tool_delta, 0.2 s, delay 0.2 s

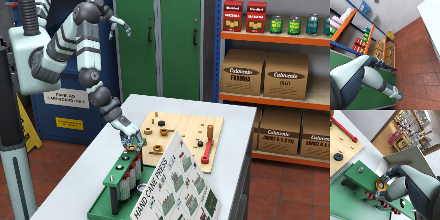R -136 853 1352, 1 100 -1, 89 -1 -45, 32, tips 13 16 105, 20 60 106, 5 61 105, -8 36 47. L -246 767 2239, 0 100 0, -93 0 -36, 81, tips 13 10 103, 18 -89 104, 3 -89 105, -11 -90 102. Base. Camera 1013, -1 47 88, 100 3 0

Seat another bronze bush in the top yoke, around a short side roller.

R500499502500500500514t500492500i500510500m500509500r500499504 L500500500 B500500500
